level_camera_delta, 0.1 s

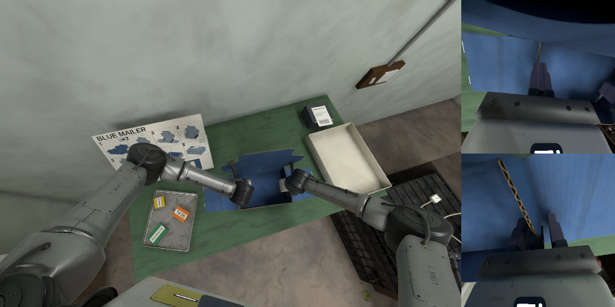R 259 856 165, -1 100 7, 99 0 13, 35. L 31 802 168, -5 92 39, 99 -1 14, 0. Base. Head 13 69. Camera 883, 0 93 36, 100 0 0

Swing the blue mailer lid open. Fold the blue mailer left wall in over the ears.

R498510505492500499465 L498504502500500500500 B500500500
